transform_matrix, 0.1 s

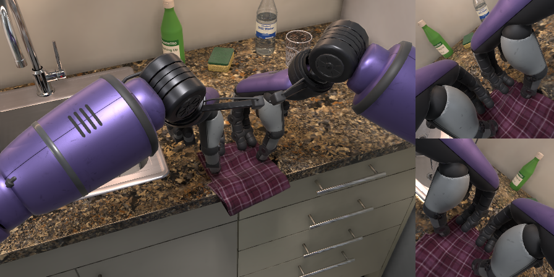R 800 -31 30, -8 11 -99, 93 36 -4, 30, tips 26 53 218, 41 110 219, 11 110 219, -17 71 115, -37 68 105. L 791 70 30, -6 -12 -99, -98 17 4, 30, tips 26 -54 217, 41 -110 220, 11 -110 219, -17 -70 116, -37 -68 104. Camera 113 202 713, 73 -13 -67, -21 -98 -4
right matrix: -0.357 0.930 -0.084 0.800 0.925 0.364 0.106 -0.031 0.129 -0.040 -0.991 0.030; gripper: 0.030; thumb: 0.026 0.053 0.218; index: 0.041 0.110 0.219; middle: 0.011 0.110 0.219; ring: -0.017 0.071 0.115; little: -0.037 0.068 0.105
left matrix: -0.167 -0.984 -0.060 0.791 -0.977 0.173 -0.121 0.070 0.130 0.039 -0.991 0.030; gripper: 0.030; thumb: 0.026 -0.054 0.217; index: 0.041 -0.110 0.220; middle: 0.011 -0.110 0.219; ring: -0.017 -0.070 0.116; little: -0.037 -0.068 0.104

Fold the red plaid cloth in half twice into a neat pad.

right matrix: -0.360 0.927 -0.109 0.782 0.924 0.370 0.099 -0.033 0.132 -0.065 -0.989 0.026; gripper: 0.031; thumb: 0.026 0.054 0.218; middle: 0.010 0.112 0.220; little: -0.037 0.068 0.104
left matrix: -0.169 -0.982 -0.086 0.772 -0.977 0.178 -0.116 0.070 0.129 0.064 -0.990 0.025; thumb: 0.026 -0.053 0.218; index: 0.042 -0.110 0.219; middle: 0.011 -0.111 0.220; ring: -0.017 -0.070 0.115; little: -0.037 -0.069 0.103
